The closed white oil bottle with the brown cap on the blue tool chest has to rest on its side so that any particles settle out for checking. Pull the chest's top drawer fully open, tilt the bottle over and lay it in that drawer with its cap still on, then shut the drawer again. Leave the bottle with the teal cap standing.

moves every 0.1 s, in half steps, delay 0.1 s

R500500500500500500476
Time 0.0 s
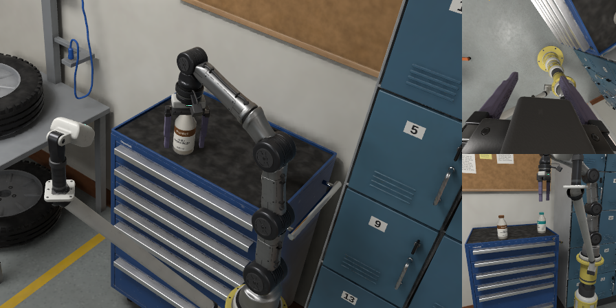C536 R498721548500600500598500518080e549687505

R498510506502498497500
R492524517506496489500
R487540530512492481500
R482556542516488477500
R482564546518488474500
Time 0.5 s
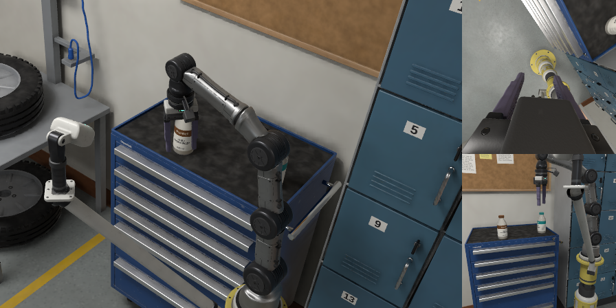C536 R495729554512599508596486523056e544688507

R479564547519488472500
R479562547519486472500
R479564547518486471500
R479562547519486472500
R477562548519486472500
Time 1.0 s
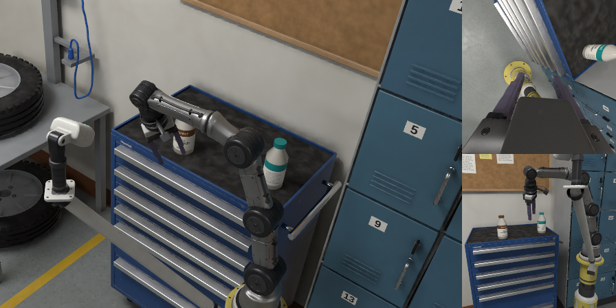C536 R489747567536589529585456530056e530693513

R477562548519488472500
R477560548519488472500
R477560548519486472500
R476560547519486472500
R476560547519488472500
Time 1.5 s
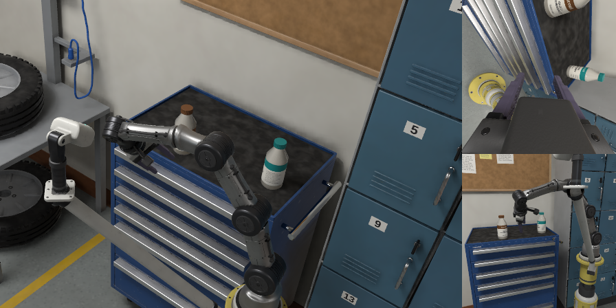C536 R483764581554569549565429529056e513703519

R476560547519486472500
R474558546519486472500
R474558546519486472500
R476558547519486472500
R473558547517486472500
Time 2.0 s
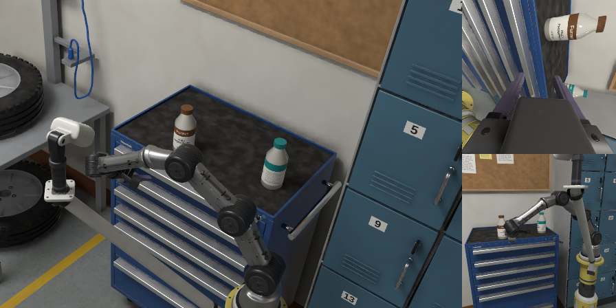C536 R476781594562542566539410520056e496720525

R472558546518486474500
R474558546519486472500
R474558546519486472500
R475558549519486472500
R484554556517488475500
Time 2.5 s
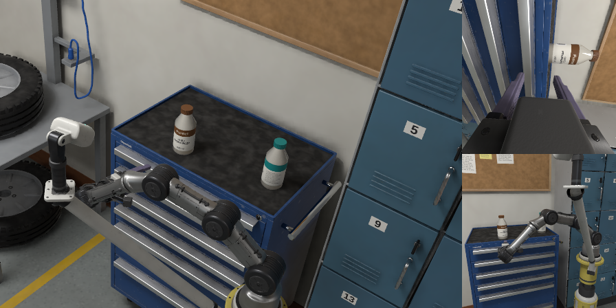C536 R469797607560512579511401507056e483745533

R500548566514490478500
R517536566508492486500
R530520562
R533508551
R528504539500500500500
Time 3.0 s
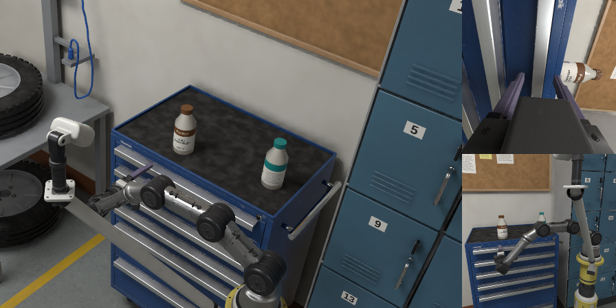C536 R474805624557500582500400500056e485757543

R517500524
hold
hold
R500500500500500500460
R500500500500500500460
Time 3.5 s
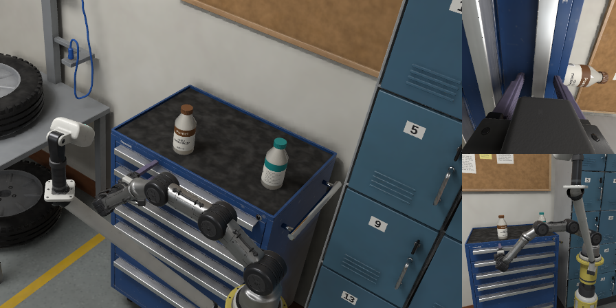C536 R476805627557500582500400500049e486757545

R500500500500500500460
R500500500500500500465
hold
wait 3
R491502488
R481500475
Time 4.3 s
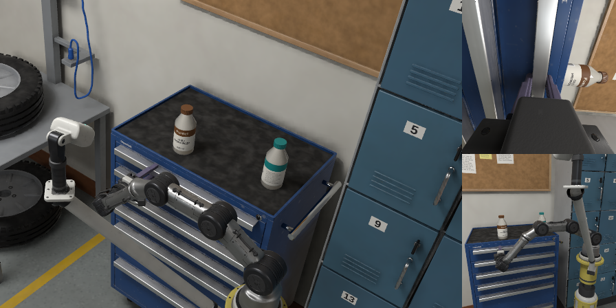C536 R476805627557500582500400500024e486757545

R469500455
R455500434
R445500421
R447500425
R453500433
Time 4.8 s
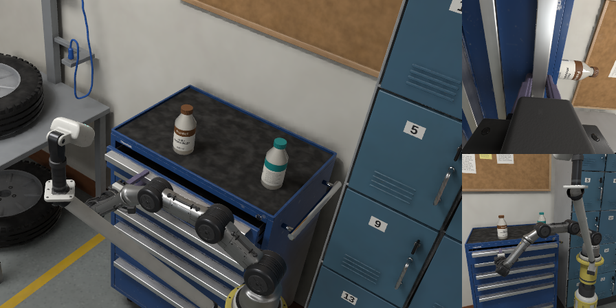C536 R466805613557500582500400500024e480759535

R460500444
R469502458
R479502471
R488502486
hold
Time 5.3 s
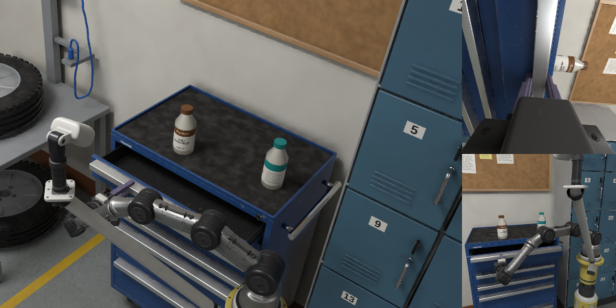C536 R458805602558500582500400500024e476761529

hold
R497500500500498500540
R497500500500498500540
R497500500500498500540
R500500500500500500540
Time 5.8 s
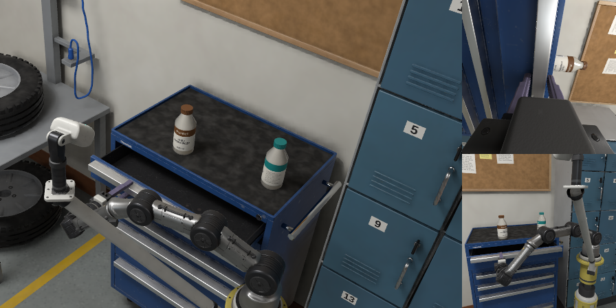C536 R458805601557500582500400500045e476761529

R502500501500500500528
hold
hold
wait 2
R500498500
R500498500497500500500
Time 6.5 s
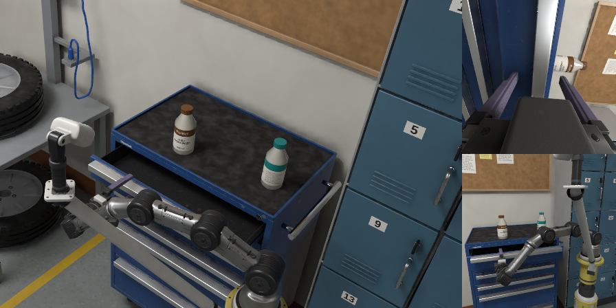C536 R458805601557500582500400500080e476761529

R500498500494500505500
R500500500488500509500
R500498500480500512500
R500498500474500517500
R500496500471500521500
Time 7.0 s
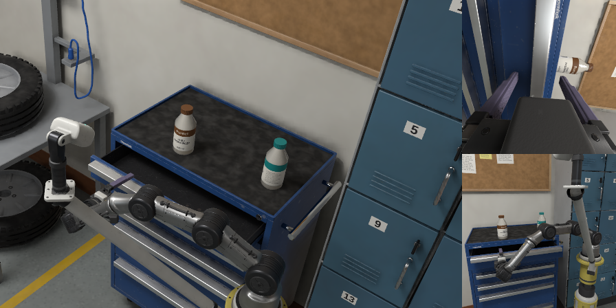C536 R458805601556514581508401512080e478752529

R500498500470500522500
R500498500468500521500
R500498500468500521500
R500500503470500519500
R500502503470500519500
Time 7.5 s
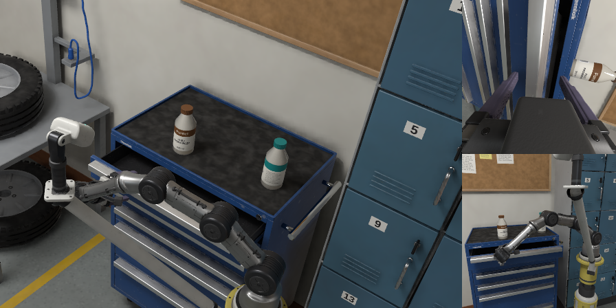C536 R458804601550548572527412539080e485737530

R502500501470500522500
R503500502470500522500
R502504504468500521500
R502508504468500521500
R502508504470500522500
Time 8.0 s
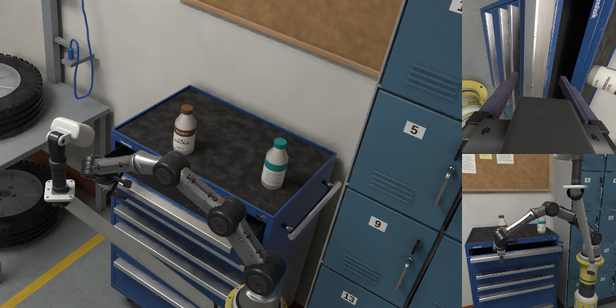C536 R459805602537576554543435562080e494728536

R503508502471500521500
R502510501470500519500
R498512499468500521500
R497512498468500521500
R495512494468500521500
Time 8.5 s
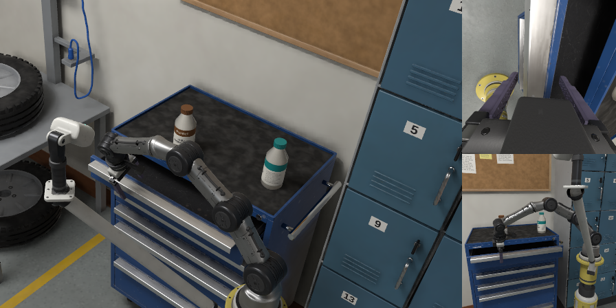C536 R459808602520594529553465577080e501725543

R493512487471500521500
R489508481472500519500
R479504468474500517500
R465504450479500514500
R448506424
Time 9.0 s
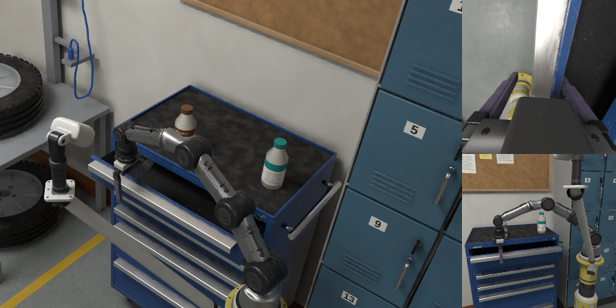C536 R455809597502600504557496582080e505725547

R439506409496500502500
R435506404
R437504405
R437504405
R437504405
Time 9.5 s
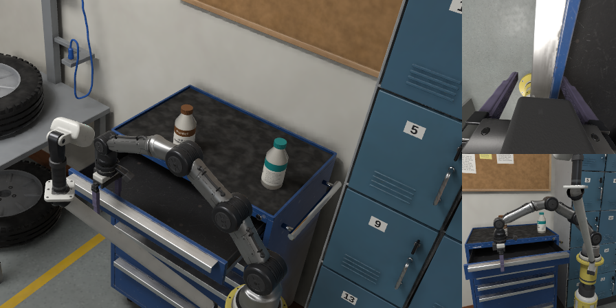C536 R439810574500600501557499582080e496724535

R439504409
R444504416
R455504432
R463502446
R474502462
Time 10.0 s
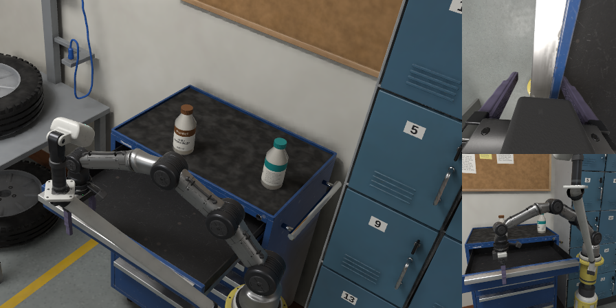C536 R425810554500600501557499582080e489727525

R481502470
R484502478
R488502480
R493502487
hold
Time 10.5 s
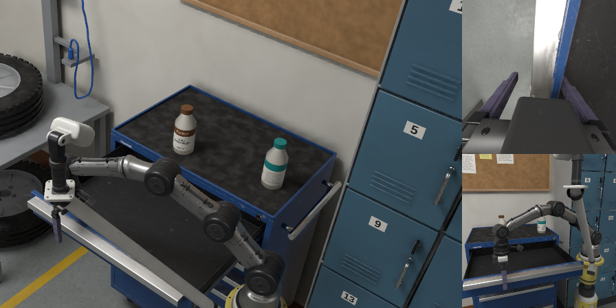C536 R421810548501600501557499582080e487729523

hold
R500480500
R507458511
R517430526504506501500
R532424537510512500500
R542440553519520502500
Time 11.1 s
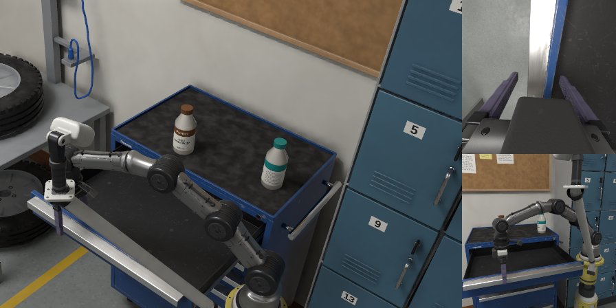C536 R423799551500600503559498581080e492722523

R554466565524526501500
R557478570526526502500
R557478570526526502500
R557478570526528502500
R557478570526528502500
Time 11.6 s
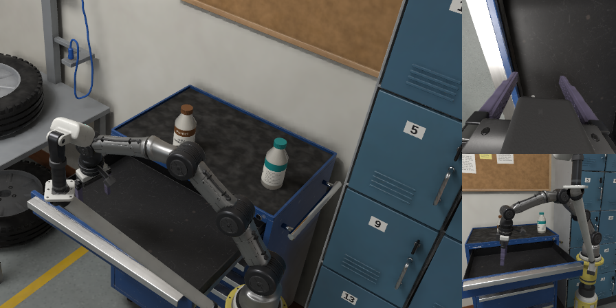C536 R438790569501597525577483562080e503712524

R558476568528528504500
R558476568526526505500
R558476568525526507500
R557476567525526507500
R557476567527526508500
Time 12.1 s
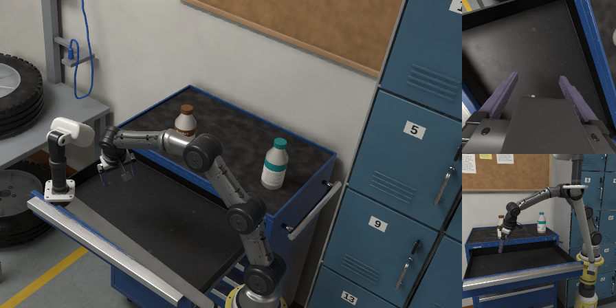C536 R455783589505588547591476535080e512706524

R558476568527528508500
R558476566527528508500
R558476566525526510500
R558476566524526511500
R556476564524526511500
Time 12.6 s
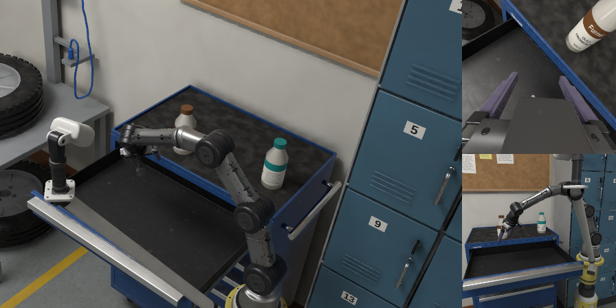C536 R471777607513575565598480504080e519704527

R556476564524526511500
R559476564524528511500
R558476563523528513500
R553476559521526512500
R544482547518520509500
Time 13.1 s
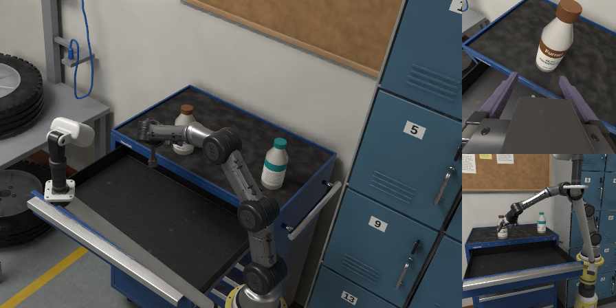C536 R487770625523561576597494476080e522705532

R533488533513514505500
R515492517508506503500
hold
R500500500500500500500
hold
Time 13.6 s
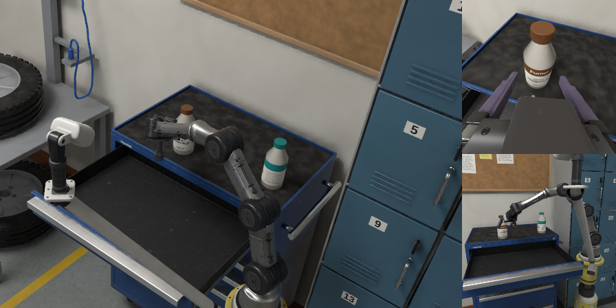C536 R493768631527556578594500467080e523706533

R500502503
R505512516
R511524534e493510528
R516534548
R515538552
R516536548
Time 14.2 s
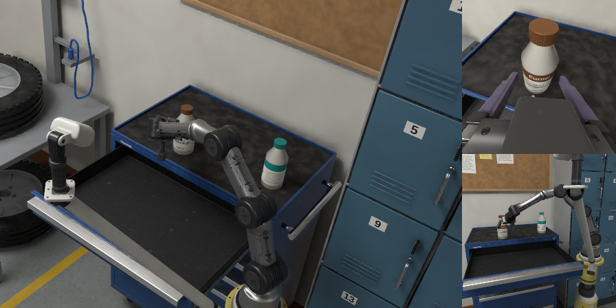C536 R496774639528556578594500467080e522710541

R514530541
R512524537
R511520529
R505512516
hold
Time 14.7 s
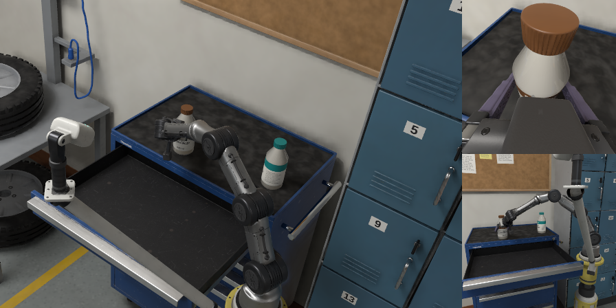C536 R499781649527556578594500467080e521715547

hold
hold
R501500498500500500460
R501500498500500500460
R500500500500500500460
R500500500500500500490
